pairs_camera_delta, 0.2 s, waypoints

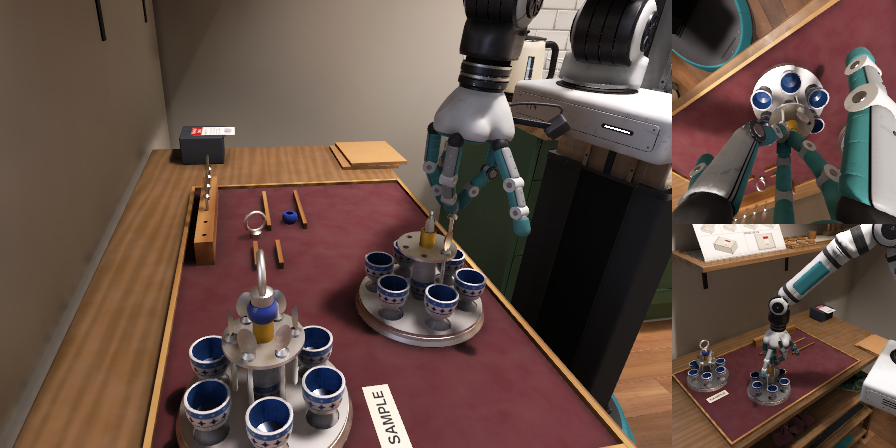R 164 -34 635, -10 90 43, -95 4 -31, 4, tips 0 -9 146, 99 -33 140, 7 9 147, -6 8 147, -99 -32 139. Base. Camera 431, 4 -89 -45

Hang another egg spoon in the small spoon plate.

position x=-1 y=+21 z=+10 rotation rx=+0.6 ry=-2.1 rz=-1.0 grip=-4 thumb thumb_x=+0 thumb_y=+3 thumb_z=-2 index index_x=+0 index_y=+0 index_z=+0 middle middle_x=-4 middle_y=-4 middle_z=-3 ring ring_x=+4 ring_y=-3 ring_z=-3 little little_x=+0 little_y=+0 little_z=+0 | base forward=+0 left=+0 turn_left=+0.0
